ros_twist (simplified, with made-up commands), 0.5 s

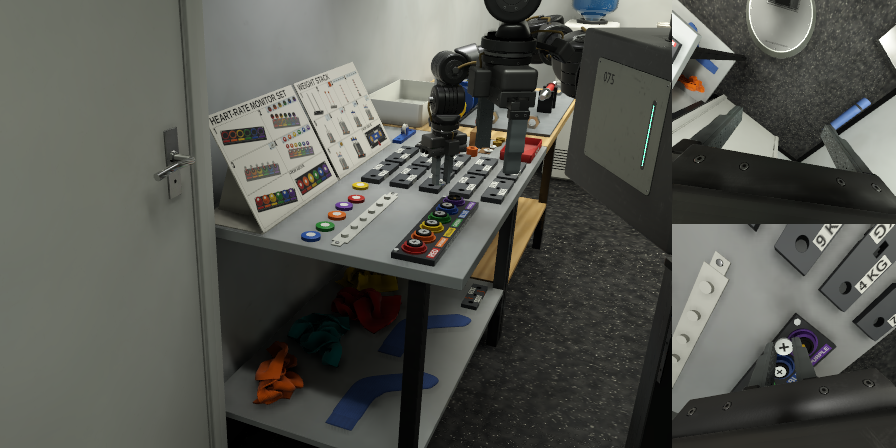R 229 -655 76, 0 0 -100, -94 -34 0, 23. L 371 109 385, 0 0 -100, 0 100 0, 110. Base. Camera 696 990 656, -11 -92 -39, -99 11 2

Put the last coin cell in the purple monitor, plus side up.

right_twist: {linear: {x: -0.059, y: 0.026, z: -0.022}, angular: {x: 0.00, y: -0.01, z: 0.27}}
right_gripper: {position: 0.013}
left_twist: {linear: {x: 0.000, y: 0.000, z: 0.000}, angular: {x: 0.00, y: 0.00, z: 0.00}}
left_gripper: {position: 0.110}
cmd_vel: {linear: {x: 0.000, y: 0.000}, angular: {z: 0.000}}
